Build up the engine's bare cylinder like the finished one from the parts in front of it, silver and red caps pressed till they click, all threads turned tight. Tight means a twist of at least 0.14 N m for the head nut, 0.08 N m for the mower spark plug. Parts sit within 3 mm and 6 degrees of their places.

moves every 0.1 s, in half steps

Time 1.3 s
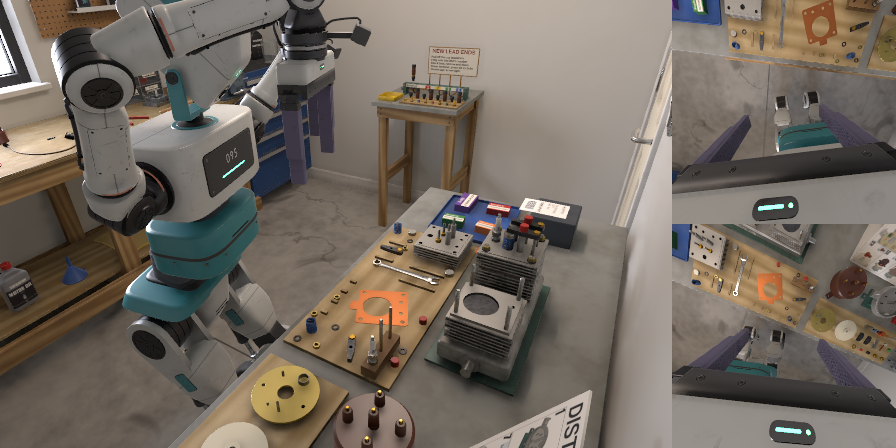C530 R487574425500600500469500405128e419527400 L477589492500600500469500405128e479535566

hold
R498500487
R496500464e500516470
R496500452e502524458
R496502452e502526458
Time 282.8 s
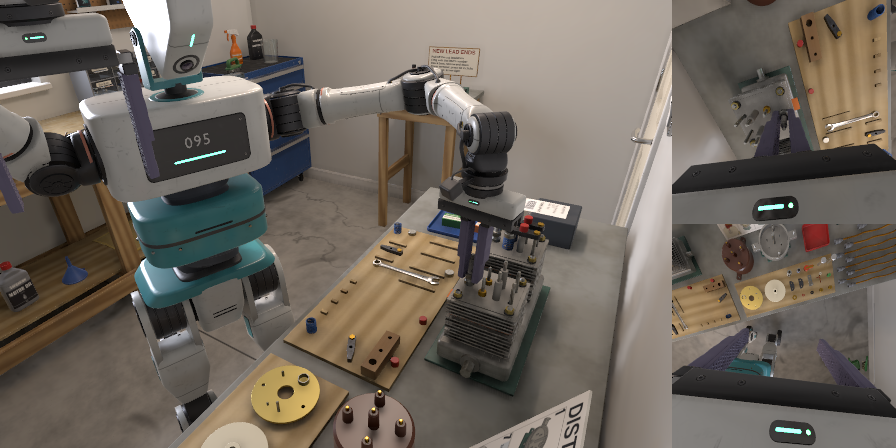C530 R427553363500600500417500445128e360512386 L554626410500600500428500570015e543559484

L500500500500562500500
L500502500500588500500
L500502500500604500500
L500502500500612500500
L500502500500614500500
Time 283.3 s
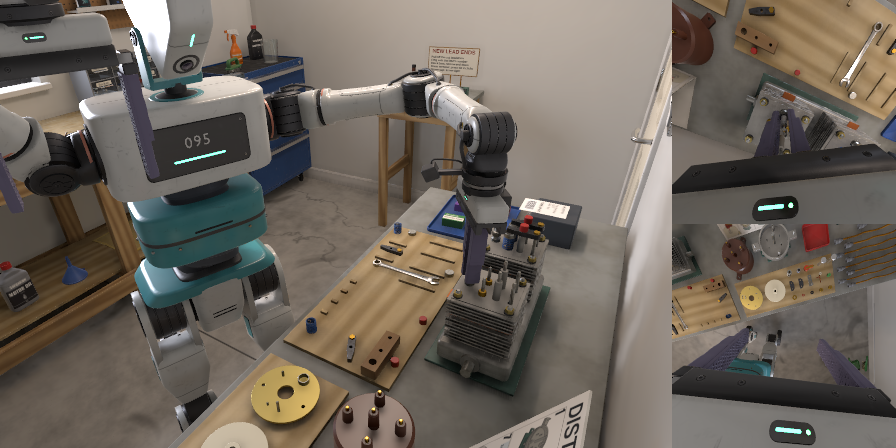C530 R427553363500600500417500445128e360512386 L554626410500600500511500599015e543561484

L500502500500614500500
L500502500500612500500
L500502500500612500500e500498500
L500502500500614500500
L500502500500614500500
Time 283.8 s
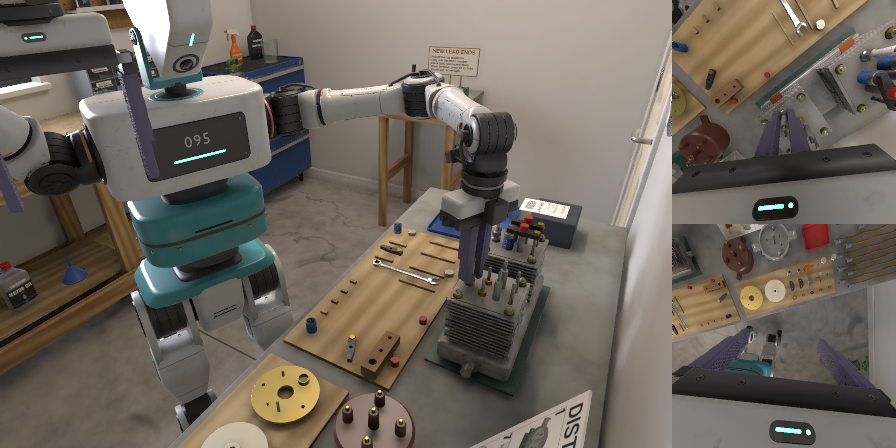C530 R427553363500600500417500445128e360511386 L554626410500600500593500538015e543562484

L500502500500614500500
L500502500500614500500
L500502500500614500500
L500502500500614500500
L500502500500614500500e500498500
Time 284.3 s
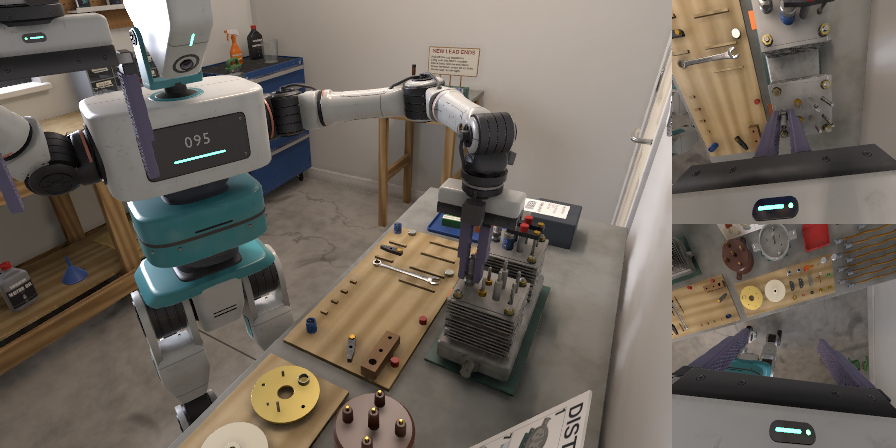C530 R427553363500600500417500445128e360511386 L554626410500600500577500436015e543563484

L500502500500614500500
L500502500500612500500
L500502500500612500500
L500502500500614500500
L500502500500614500500
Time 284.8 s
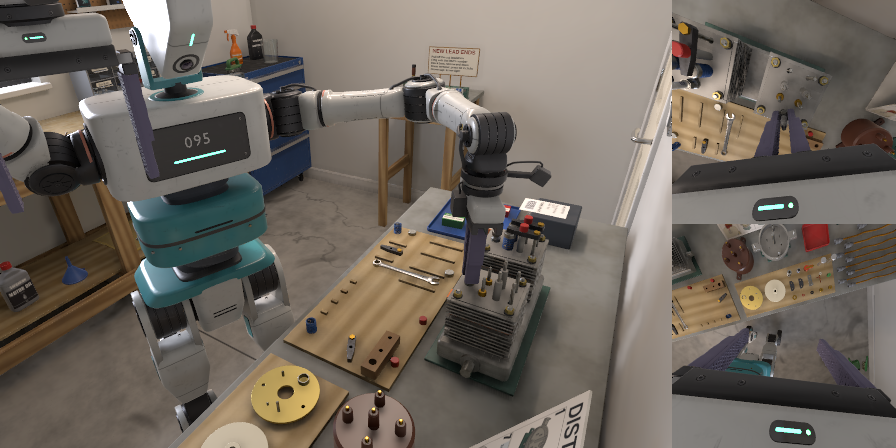C530 R427553363500600500417500445128e360511386 L554626410500600500481500402015e543564484

L500502500500614500500
L500502500500614500500e500498500
L500502500500610500500
L500502500500590500500
L500502500500564500500
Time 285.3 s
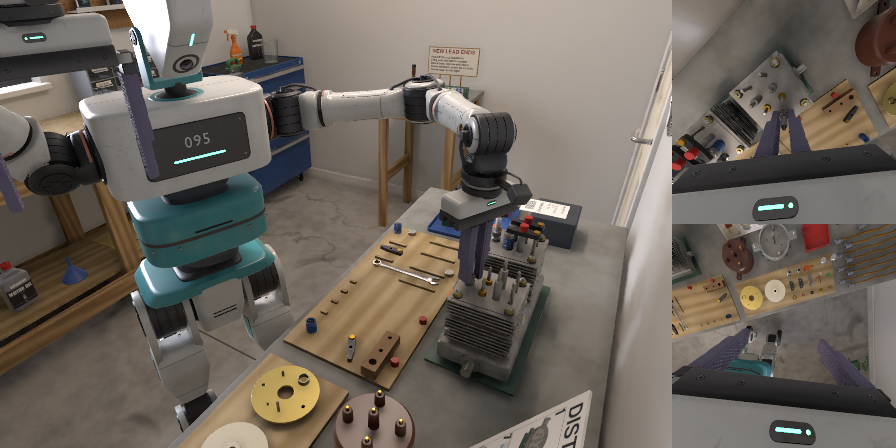C530 R427553363500600500417500445128e360511386 L554626410500600500409500459015e544564484

L500502500500534500500
hold
hold
L500502500500500500510
L500502500500500500509
hold
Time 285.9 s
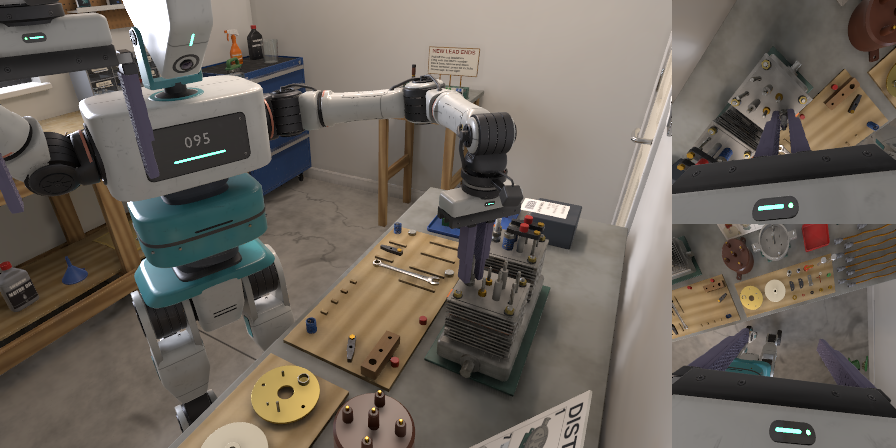C530 R427553363500600500417500445128e360511386 L554626410500600500405500468017e544564484

hold
hold
hold
L500498500500494500500
L500498500500468500500
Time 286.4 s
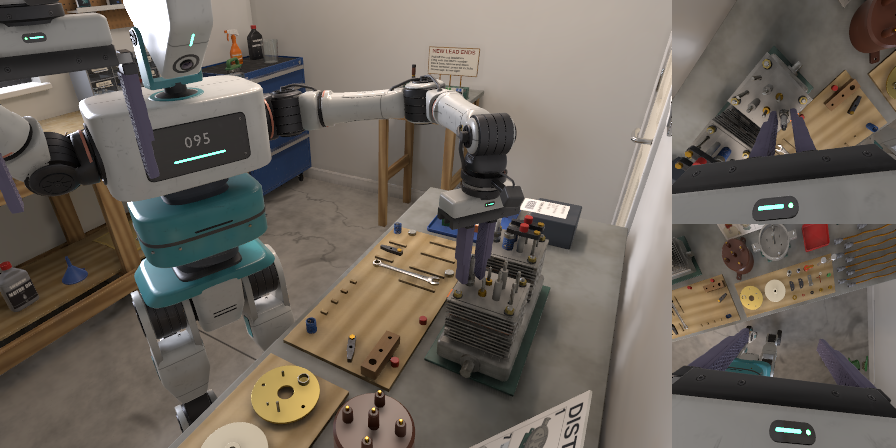C530 R427553363500600500417500445128e360511386 L554626410500600500407500463024e544565484

L501500498500438500500
L501500498500412500500
L500500500500396500500e499494502
L500500500500388500500
L500500500500386500500
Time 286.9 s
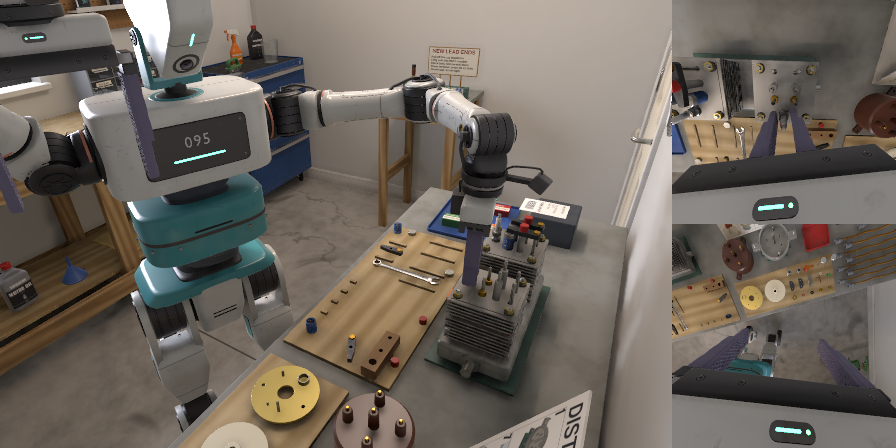C530 R427553363500600500417500445128e360511386 L554626410500600500472500404024e543564484

L500500500500386500500
L500500500500386500500
L500500500500386500500e499492504
L500500500500386500500
L500498500500388500500
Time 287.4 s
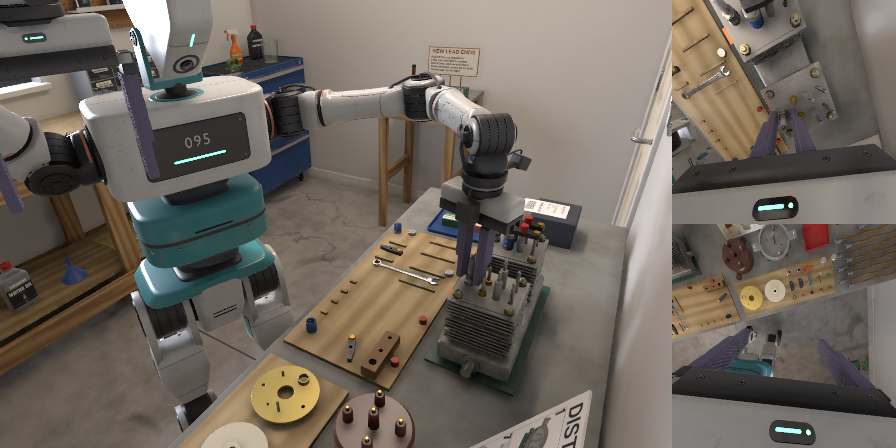C530 R427553363500600500417500445128e360512386 L554626410500600501571500430024e543563484

L500500500498388499500
L500500500498386499500
L500500500500386500500
L500500500500386500500e499492497
L500500500500386500500
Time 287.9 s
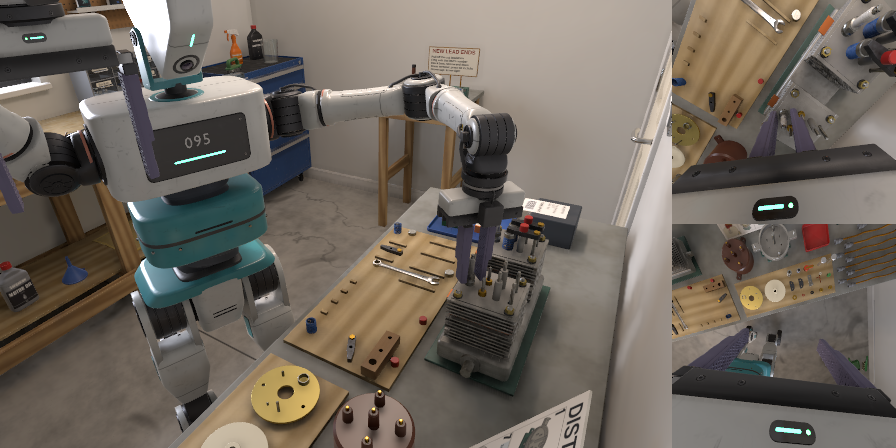C530 R427554363500600500417500445128e360512386 L555626410500600500596500529024e543562484

L500500500500386500500
L498500499500386500500
L498500499500388500500
L500500500498388499500
L500500500500386500500e499490504
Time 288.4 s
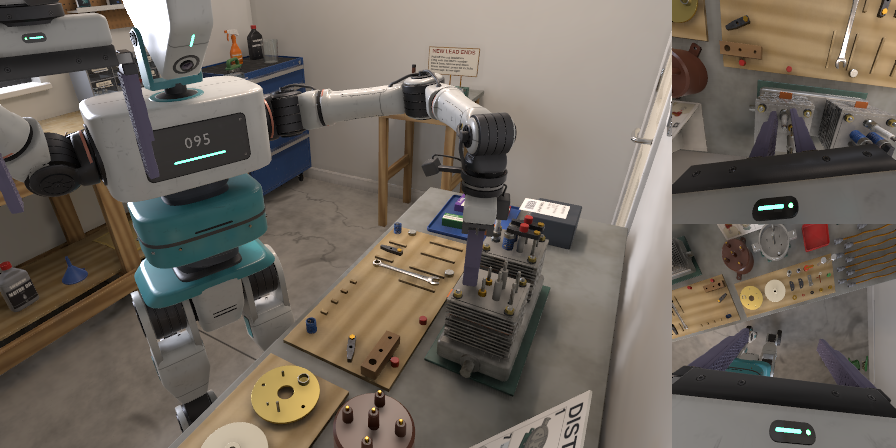C530 R427553363500600500417500445128e360512386 L554626410500600500520500598024e543562484

L500500500500386500500
L500500500500386500500
L500502500500390500500
L502500501500410500500
L500500500500436500488
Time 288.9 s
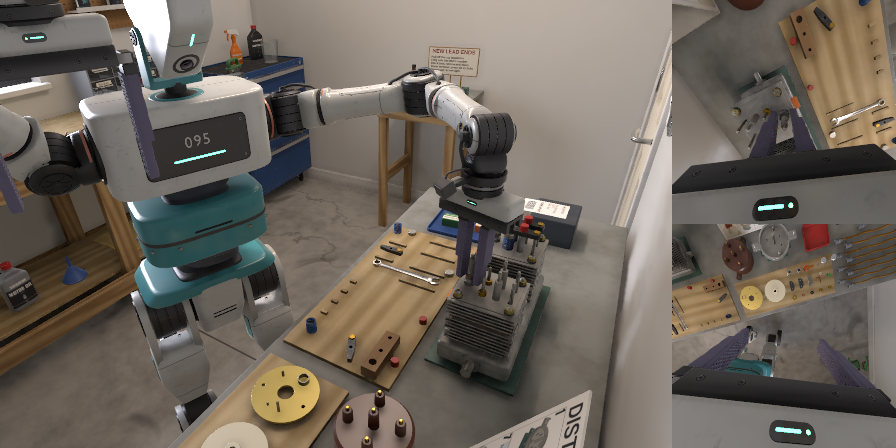C530 R427553363500600500417500445128e360511386 L554626410500600500431500573024e543560484

L500500500500466500500
hold
L500500500500498500500
hold
hold
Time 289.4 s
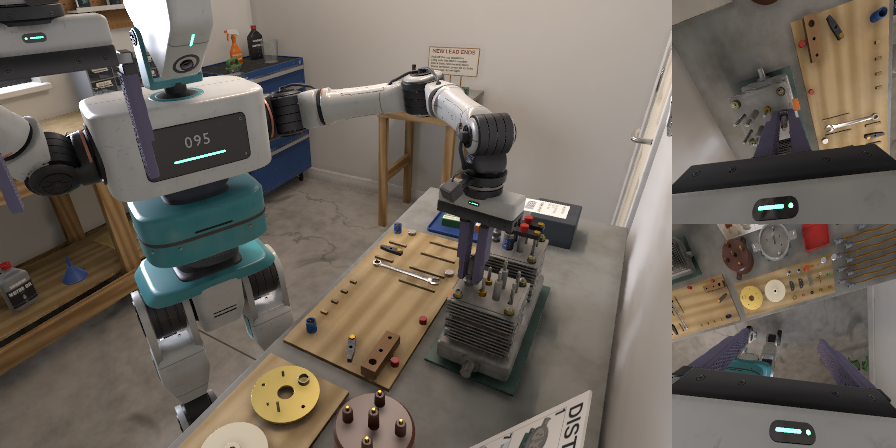C530 R427553363500600500417500445128e360511386 L554626410500600500424500566015e543560484

hold
hold
L502500501500506500500
L502500501500532500500
L500500500500562500500
L500500500500588500500
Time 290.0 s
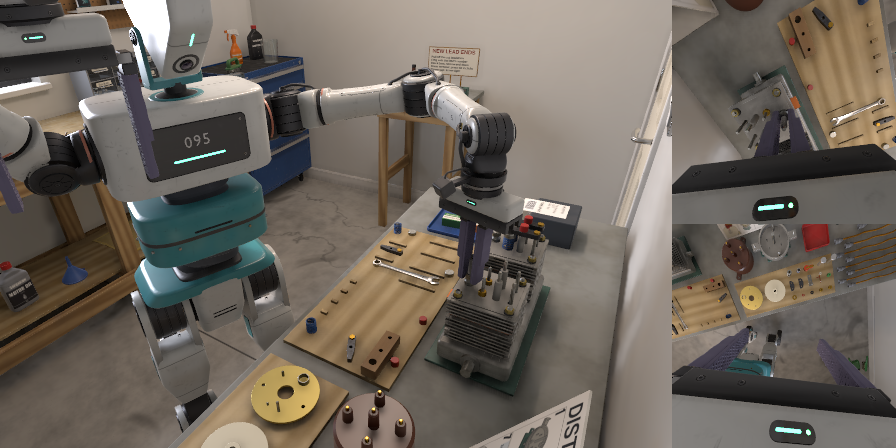C530 R427553363500600500417500445128e360511386 L554626410500600500443500582015e543561484

L502500501500604500500e500498500
L502500501500612500500
L502500501500614500500
L503500499500614500500
L501500498500614500500
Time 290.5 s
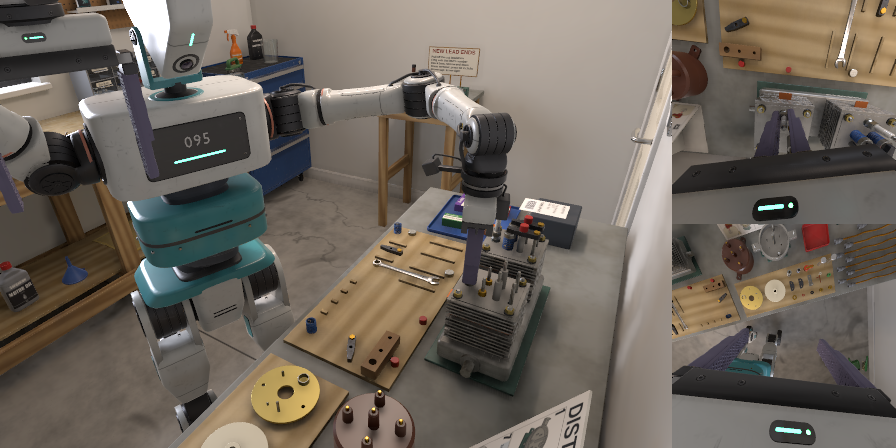C530 R427553363500600500417500445128e360511386 L554626410500600500541500591015e543562484

L501500498500614500500
L501500498500614500500
L501500498500614500500e499500502
L501500498500614500500
L501500498500614500500
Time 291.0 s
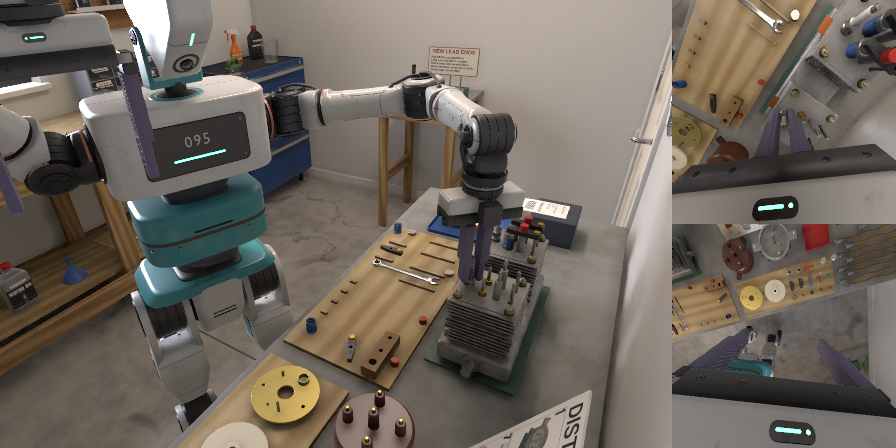C530 R427553363500600500417500445128e360511386 L554626410500600500600500506015e543563484

L501500498498614499500
L501500498498614499500
L501500498500614500500e499500502
L499500497500614500500
L499500497500614500500
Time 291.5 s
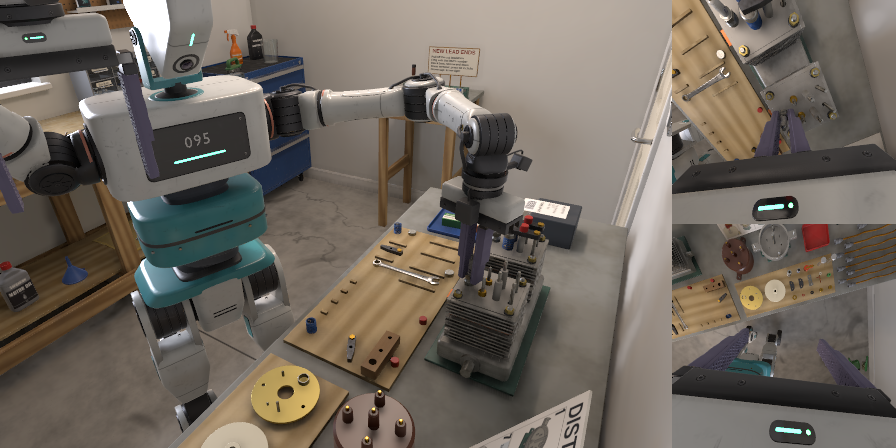C530 R427553363500600500417500445128e360511386 L555626410500600500553500415015e543563484

L498500499500614500500
L498500499500614500500
L498500499500614500500e499494502
L498500499500614500500
L498500499500614500500
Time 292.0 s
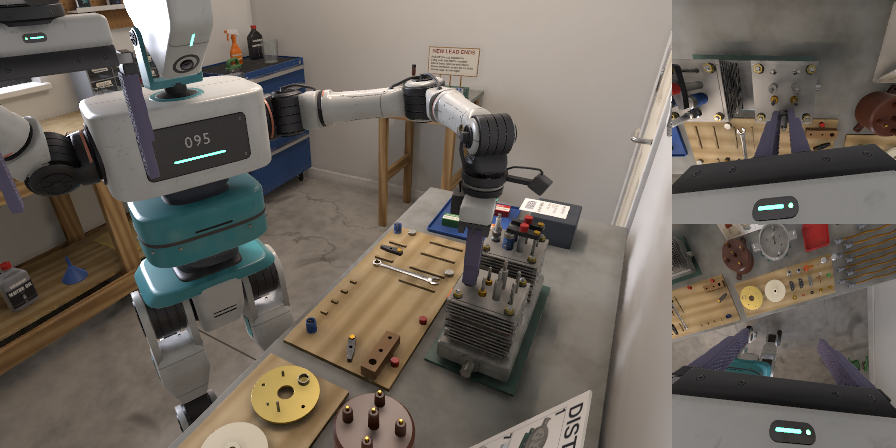C530 R427553363500600500417500445128e360511386 L555626410500600500450500413015e543563484

L500500500500610500500
L500500500500590500500
L500500500500564500500
L500500500500534500500
L500500500500512500500
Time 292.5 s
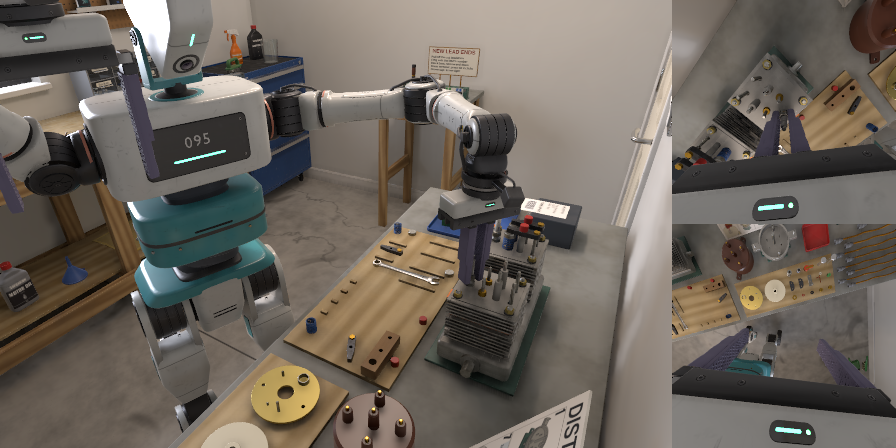C530 R427553363500600500417500445128e360511386 L554626410500600500405500467015e543565484

hold
hold
L500500500500498500509
hold
hold
hold
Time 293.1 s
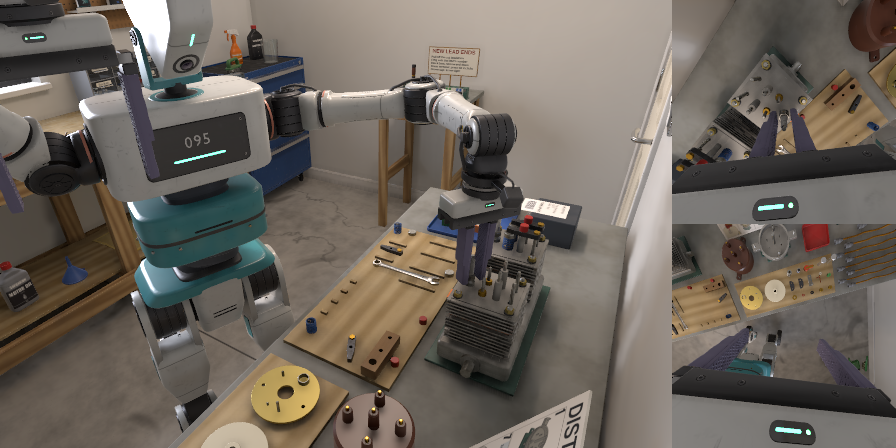C530 R427553363500600500417500445128e360511386 L554626410500600500405500468024e543565484

L500500500500496500500
L500500500500470500500
L500500500500438500500
L500500500500412500500
L500500500500396500500
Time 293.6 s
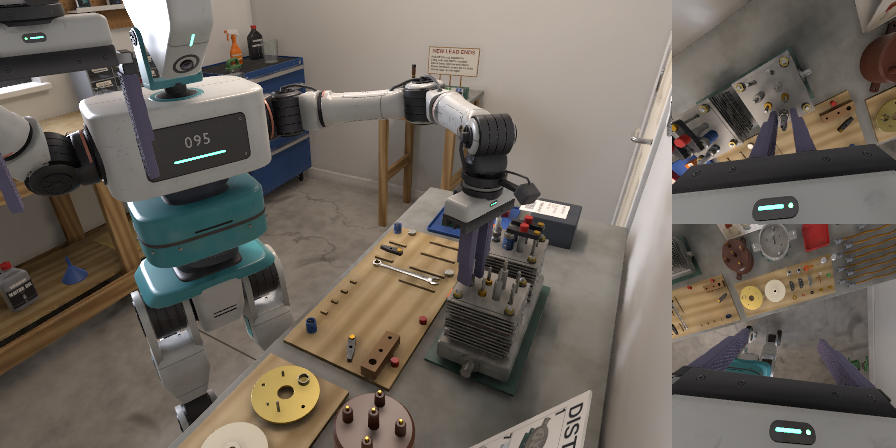C530 R427553363500600500417500445128e360511386 L554626410500600500427500432024e543565484

L500500500500388500500e499494502
L500500500500386500500
L500500500500386500500
L499500502500386500500
L500500500500386500500e499492504
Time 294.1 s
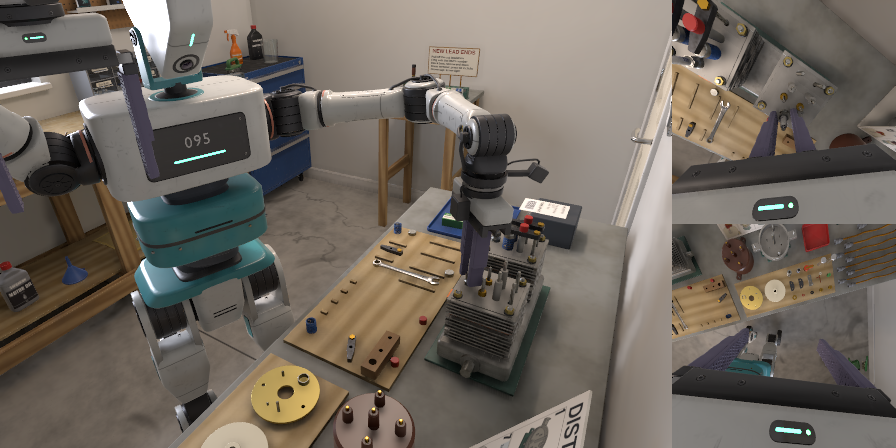C530 R427553363500600500417500445128e360511386 L554626410500600500524500403024e543564484

L500500500500386500500
L500500500500386500500
L500500500498386499500
L500500500498388499500
L500500500500388500500
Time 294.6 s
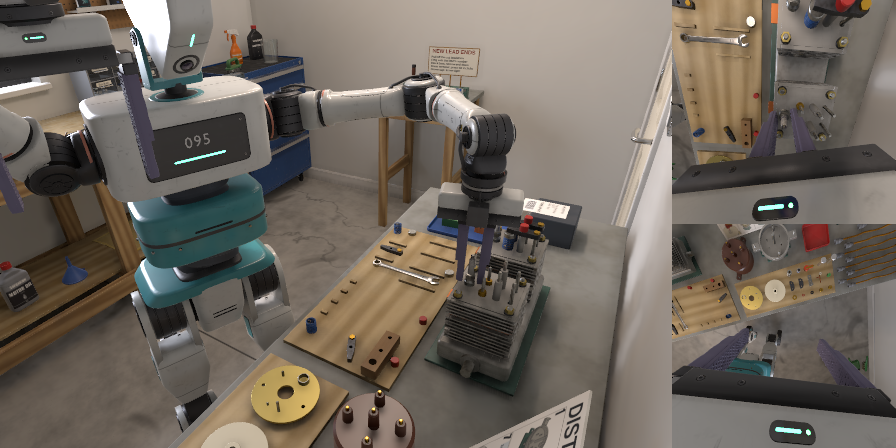C530 R427553363500600500417500445128e360512386 L554626410500600500597500475024e543563484

L500500500500386500500
L500500500500386500500e499490504
L500500500500386500500
L500498500500386500500
L500500500500386500500
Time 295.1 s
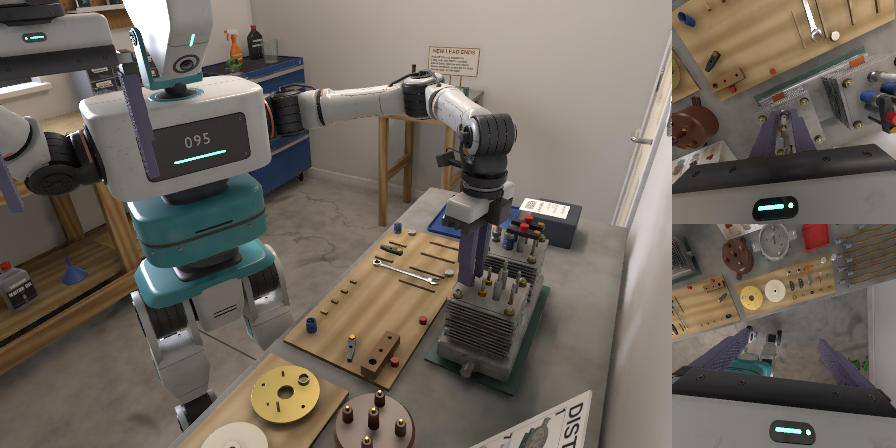C530 R427553363500600500417500445128e360511386 L554626410500600500567500574024e543562484

L500500500500386500500
L500500500500386500500
L500500500500388500500
L500500500500388500500e499492504
L500500500500390500500
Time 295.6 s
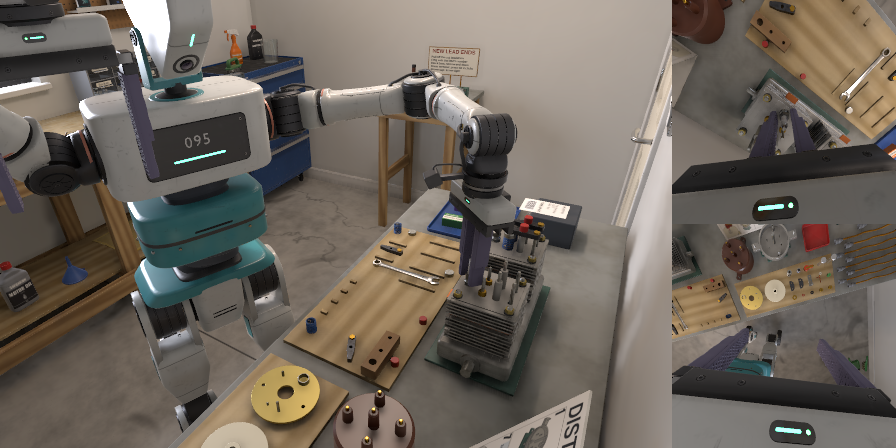C530 R427554363500600500417500445128e360511386 L554626410500600500467500594024e543561484

L500500500500410500500
L500502500500436500488
L500500500500466500500
L500500500500488500500
hold
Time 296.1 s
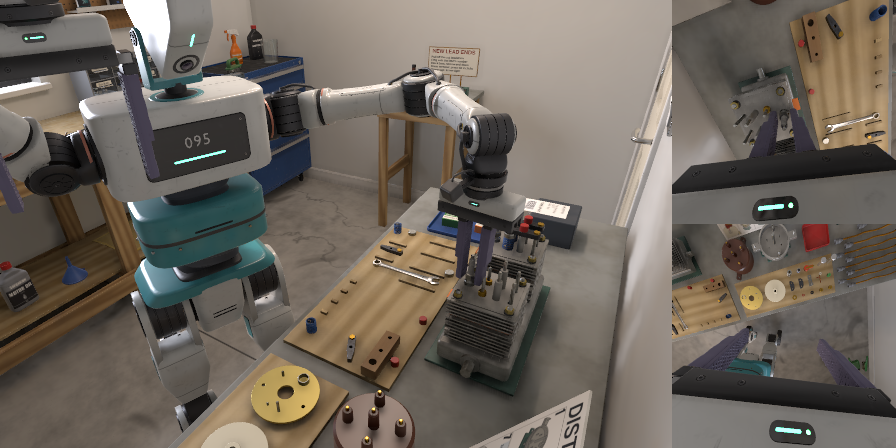C530 R427553363500600500417500445128e360512386 L554626410500600500425500566024e543560484

hold
hold
L500500500500506500500
L500500500500532500500
L500500500500562500500
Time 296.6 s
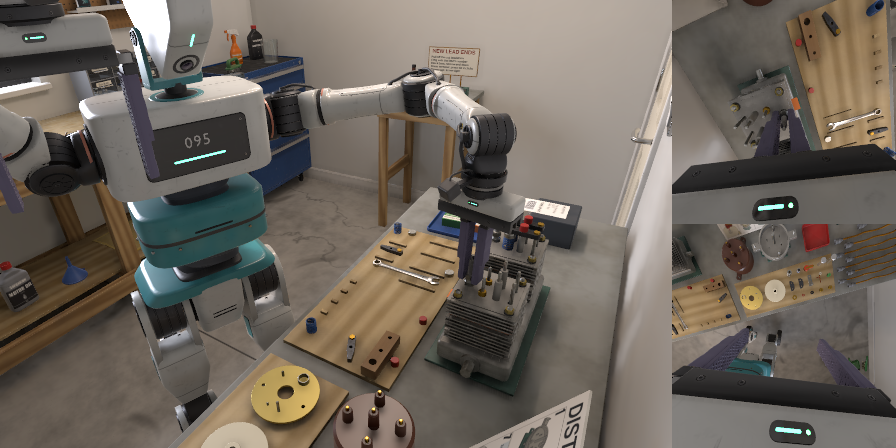C530 R427553363500600500417500445128e360512386 L554626410500600500432500573015e543561484

L500500500500588500500
L500500500500604500500e500498500
L500500500500612500500
L500500500500614500500
L500500500500614500500
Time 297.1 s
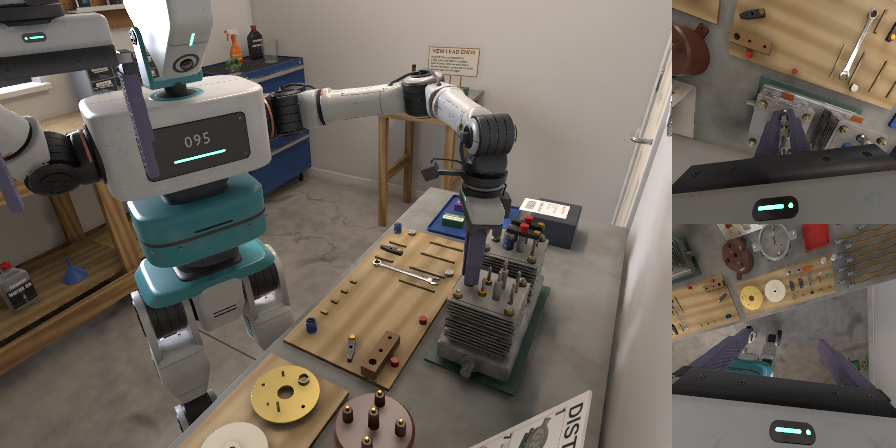C530 R427553363500600500417500445128e360511386 L554626410500600500521500598015e543561484

L500500500500612500500
L500500500500612500500
L500500500500614500500
L500500500500614500500e499498502
L500500500500614500500
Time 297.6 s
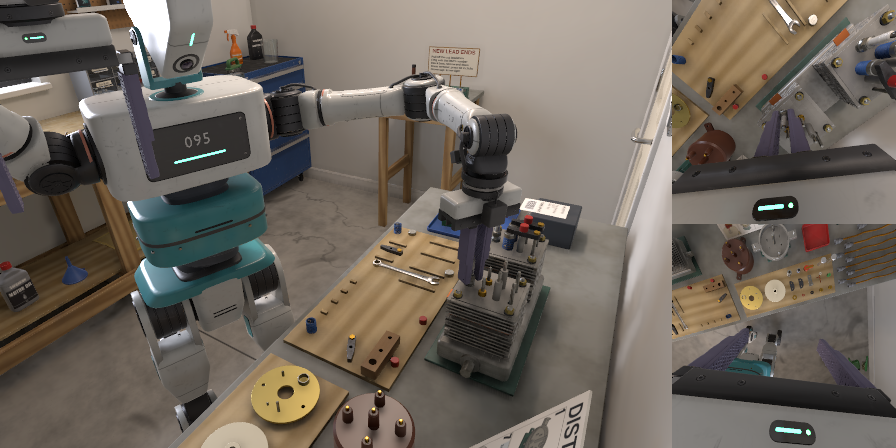C530 R427554363500600500417500445128e360511386 L554626410500600500596500528015e543562484

L500500500500614500500
L500500500500614500500
L500500500500614500500
L500500500500612500500
L500500500500612500500
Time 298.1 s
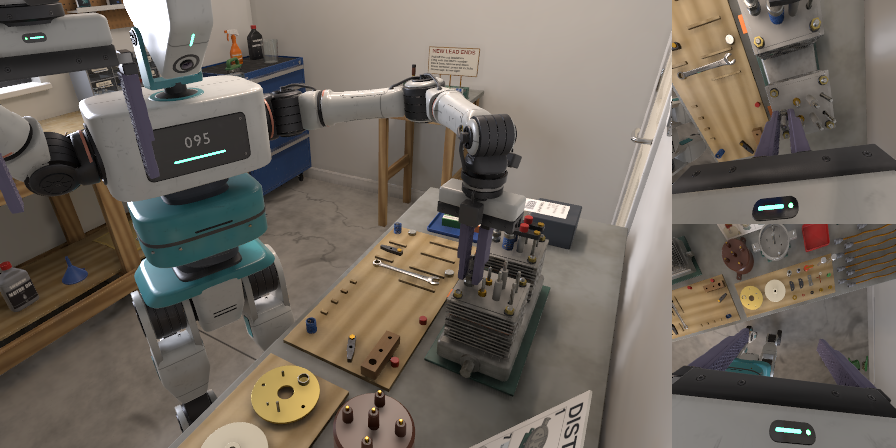C530 R427553363500600500417500445128e360511386 L554626410500600500570500429015e543564484

L500500500500614500500e499496502
L500500500500614500500
L500500500500614500500
L500500500500614500500
L500500500500614500500
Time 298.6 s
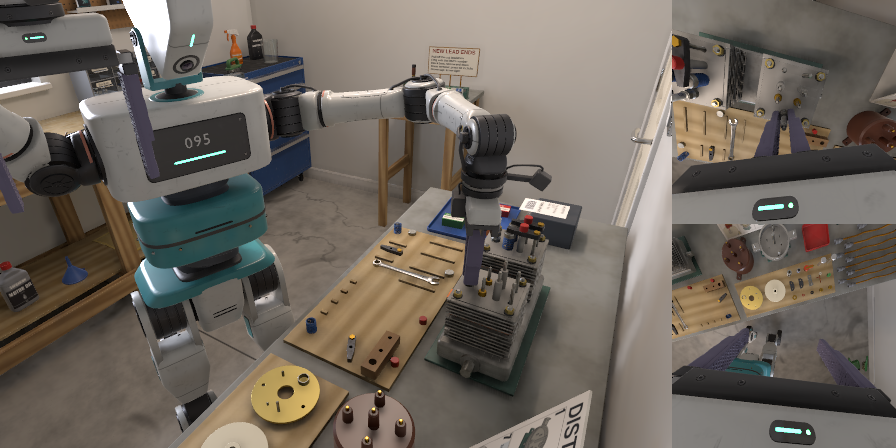C530 R427553363500600500417500445128e360512386 L554626410500600500471500404015e543564484

L500500500500614500500
L500500500500610500500
L500500500500590500500e500496500
L500500500500566500500
L500500500500536500500
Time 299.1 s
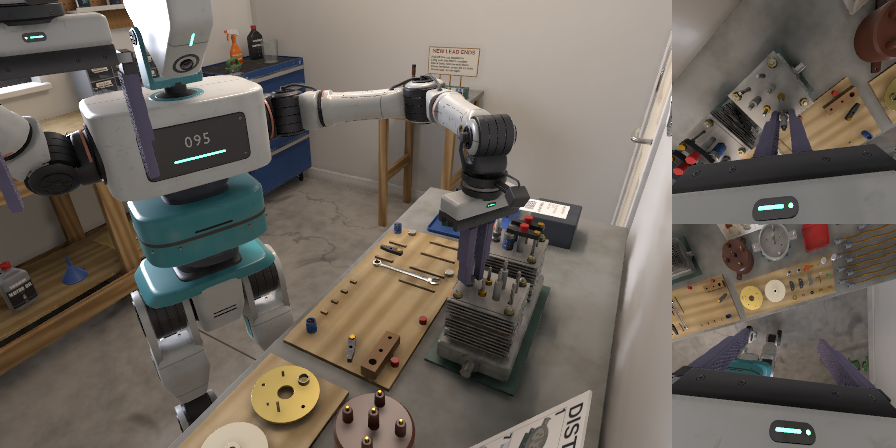C530 R427553363500600500417500445128e360511386 L554626410500600500408500462017e544564484

hold
L500500500500504500500
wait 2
L500500500500500500510
L500500500500500500507
hold
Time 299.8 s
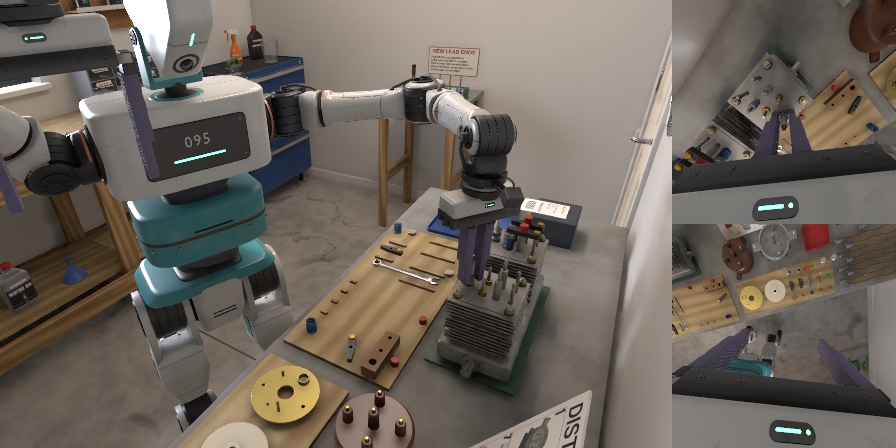C530 R427553363500600500417500445128e360511386 L554626410500600500406500467017e544564484

hold
hold
hold
hold
hold
L500474500
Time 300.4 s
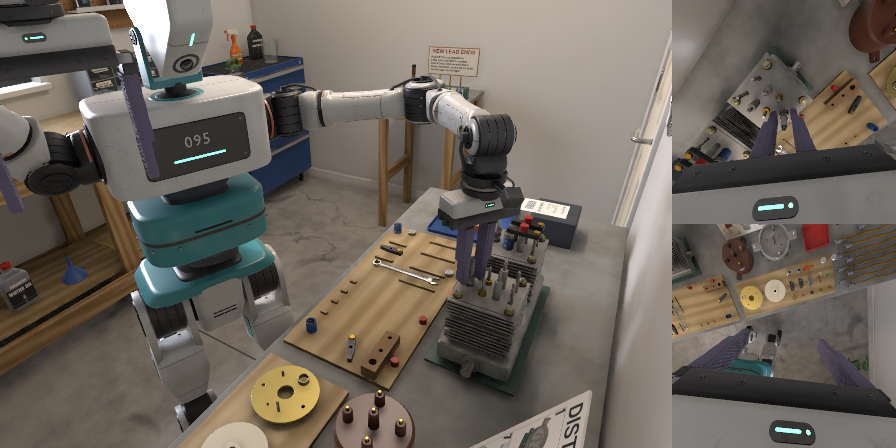C530 R427553363500600500417500445128e360511386 L554626410500600500406500467024e544564484

L498444499500498500507
L492410499500492500500
L478392503500484500500
L456396505500482500500
L433416508500482500500
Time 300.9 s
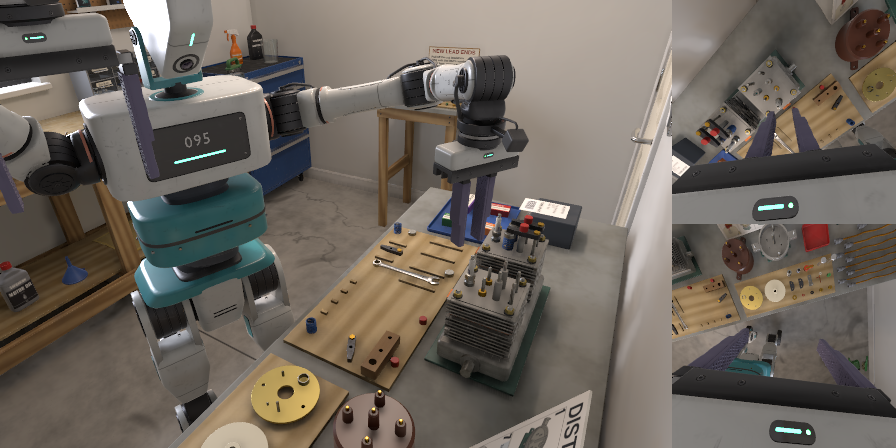C530 R427553363500600500417500445128e360511386 L549603410500600499409500458031e542556483

L407450509502480501500
L385484512502480501500e496482505
L376518513502480501500e499492504
L374542514499478502500e499500497
L378562514499478502500
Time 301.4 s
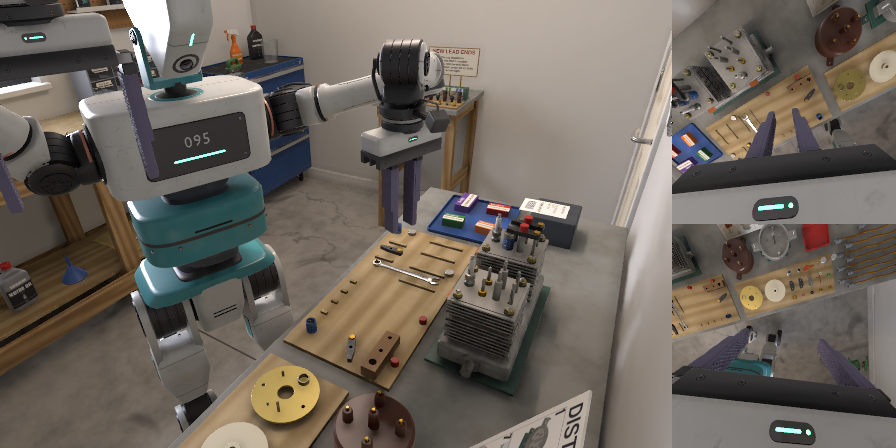C530 R427553363500600500417500445128e360511386 L519601414501600500419501441031e541552484

L383576513501478503500
L390588511501478504500
L399596510501478504500
L407604509499478502500
L416610508499478502500
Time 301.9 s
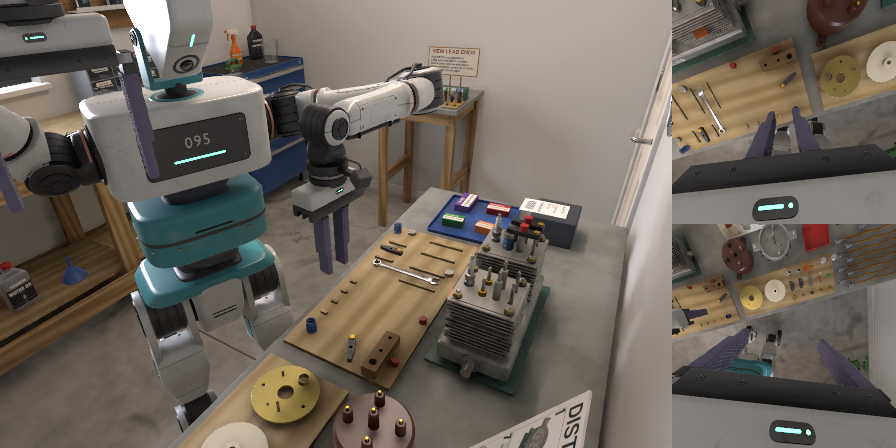C530 R427553363500600500417500445128e360512386 L491625417501600500433501425031e539558474

L434614506499478502500e487542453
L451614506499480502500e490548462
L471590504499486502500e494544476
L489562502499492502500e497532490
L500530500
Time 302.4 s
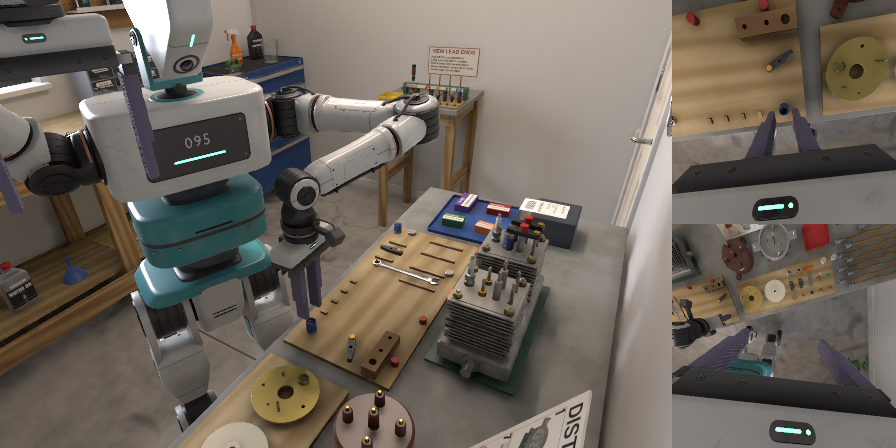C530 R427554363500600500417500445128e360512386 L479651419501600500446501416031e537569465

L500508500
hold
L500500500
hold
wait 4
L500518500
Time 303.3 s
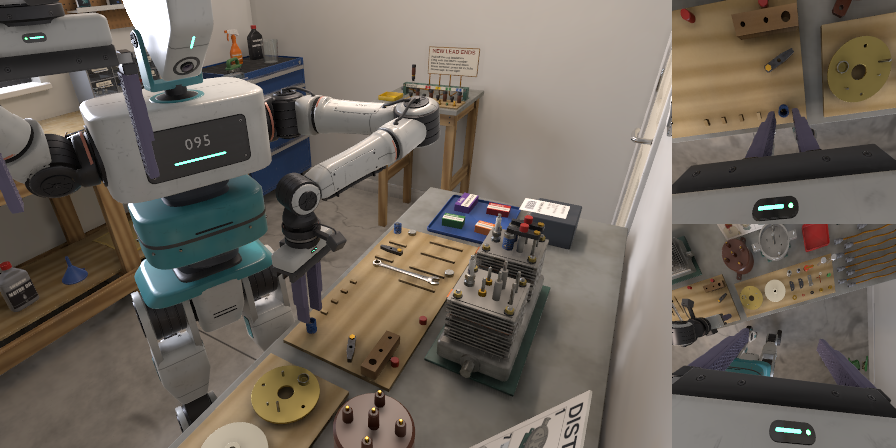C530 R427553363500600500417500445128e361512386 L479652419500600500446500416031e537570465

L499534502
L499536502
L500530500
L500516500
L500504500
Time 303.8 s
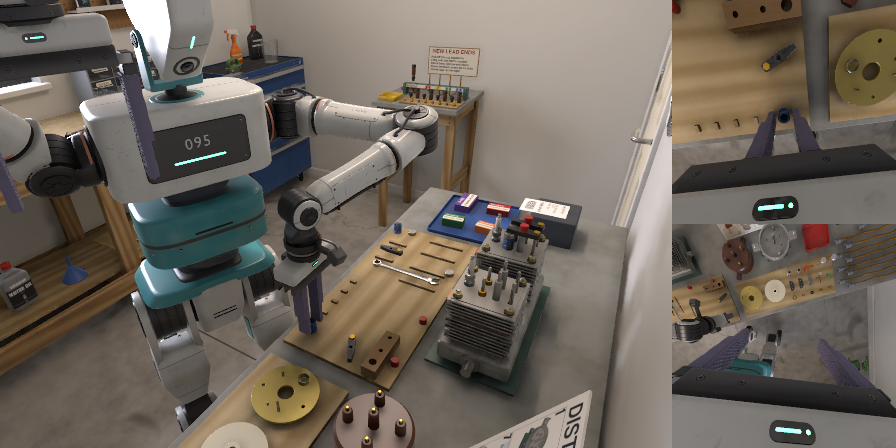C530 R427553363500600500417500445128e361512386 L479660419500600500446500416031e536574464

hold
L500500500500500500487
hold
hold
hold
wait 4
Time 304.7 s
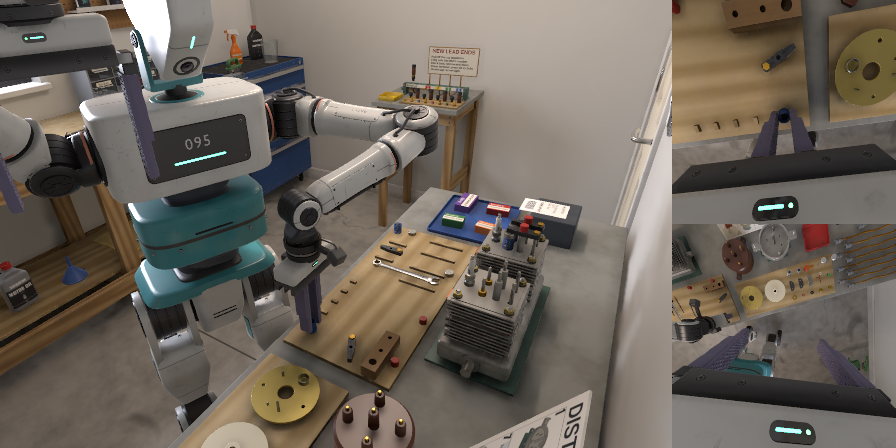C530 R427553363500600500417500445128e361512386 L479660419500600500446500416021e536574464

L503478499
L509452499
L529426498
L550412497
L570408493
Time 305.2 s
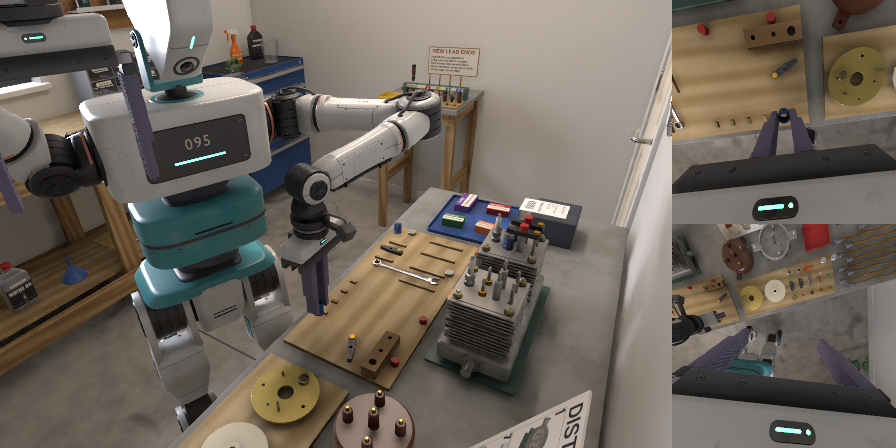C530 R427553363500600500417500445128e361512386 L485645418500600499446500416021e539567470

L584412492e516458555
L593418491e515466554
L599424491e509474546
L603432490e505480538
L607434487e502482529
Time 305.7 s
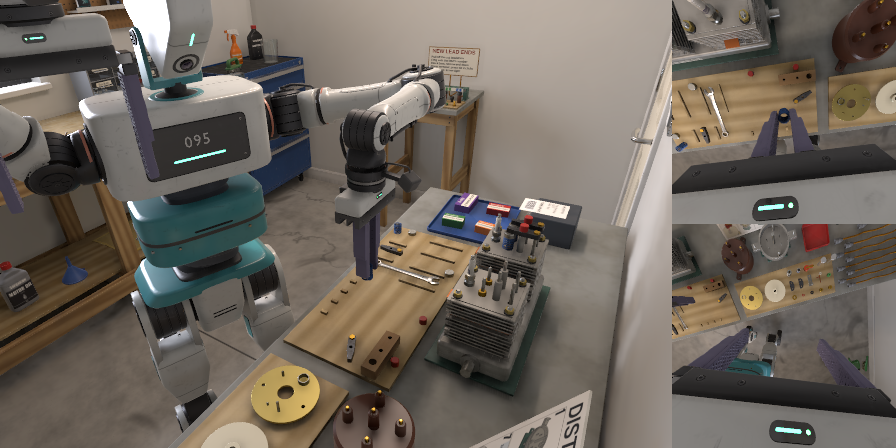C530 R427554363500600500417500445128e360511386 L511623416500600500446500416021e543558484

L608440488e500484517
L610444489
L615452488
L617460489
L615472488
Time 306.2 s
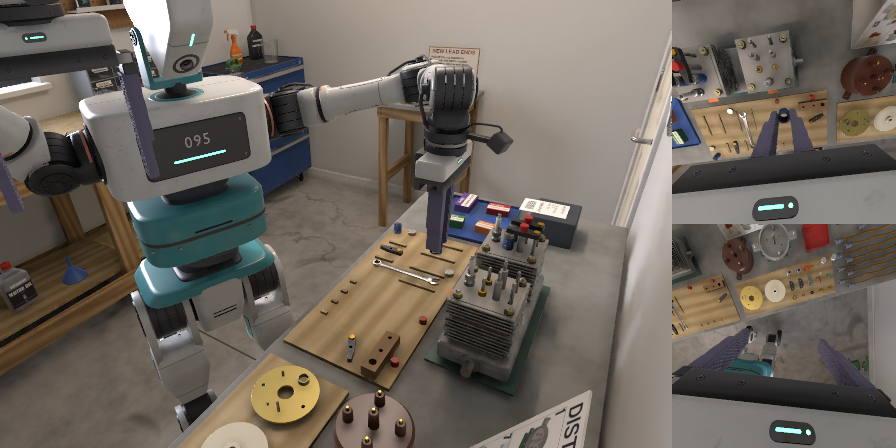C530 R427553363500600500417500445128e360511386 L542608412499600500446499416021e542555486

L611488487
L589512489
L564532493
L536542494
L514540497
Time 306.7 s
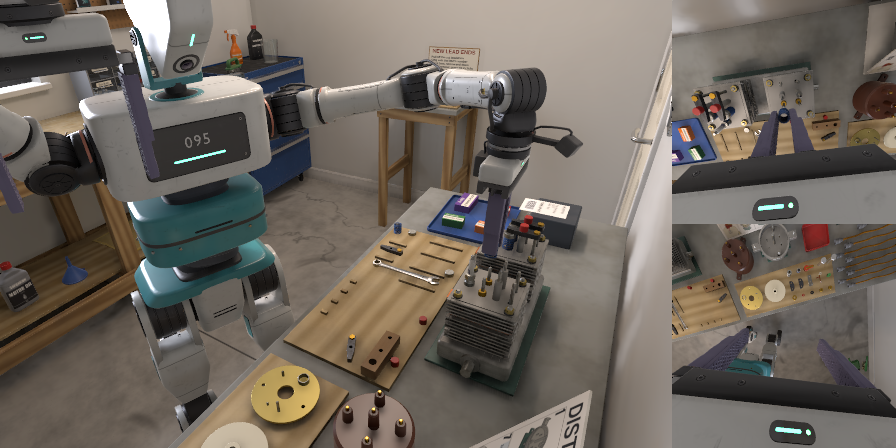C530 R427553363500600500417500445128e360511386 L563612410500600500446500416021e542557481

L503526499
hold
hold
hold
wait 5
L501502498
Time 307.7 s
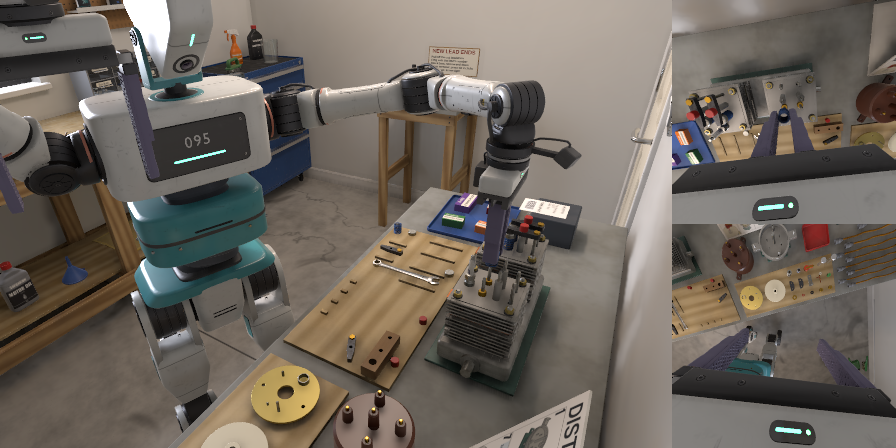C530 R427553363500600500417500445128e360511386 L563615410500600500446500416021e542559482

L499506497
L499512497
L500518500
L500520500
L500522500
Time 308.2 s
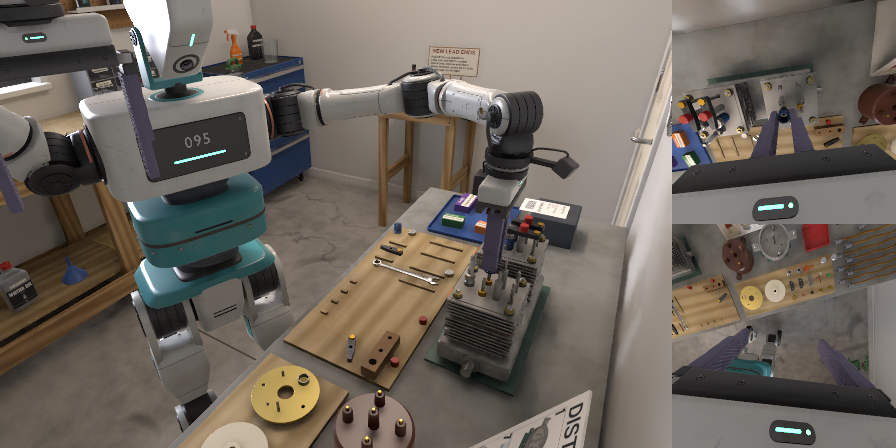C530 R427553363500600500417500445128e360511386 L563618410500600500446500416021e542560481

L500522500
L500520500
L500516500
L500512500
L500510500
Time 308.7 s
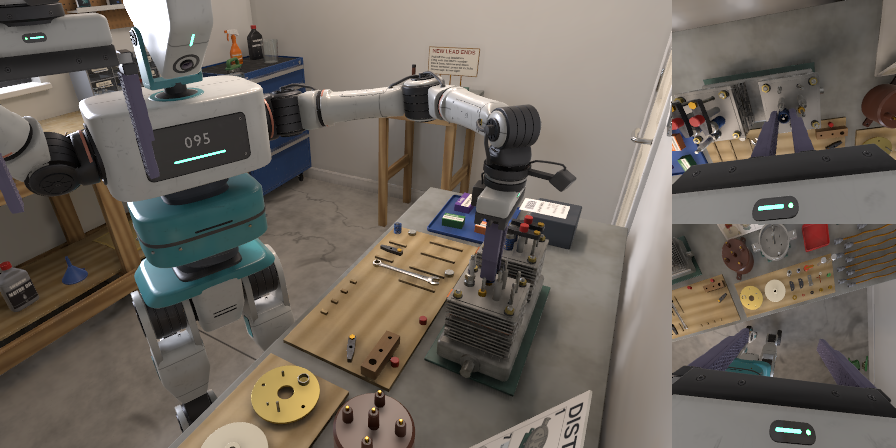C530 R427553363500600500417500445128e360511386 L563624410500600500446500416021e543562482

L500510500
L500510500
L500510500
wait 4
L500502500500500500510
L500502500500500500504
